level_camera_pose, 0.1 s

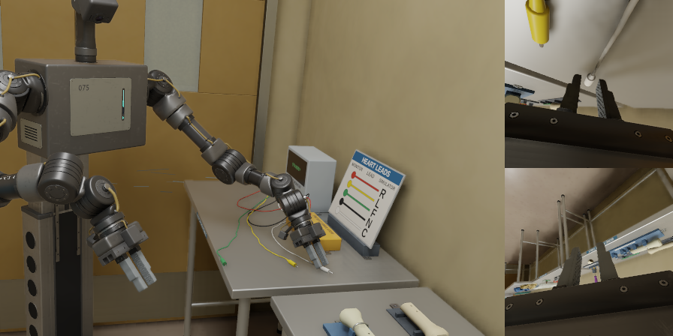R -180 514 931, 60 76 -24, 38 0 93, 24. L 272 664 1405, 47 74 -48, 71 0 71, 24. Base. Camera 688, 2 26 97, 100 -9 0
R455629483560576476538500593024 L568666601547574452571500571024 B500500500

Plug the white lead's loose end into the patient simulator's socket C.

L570668600547574452571500570024
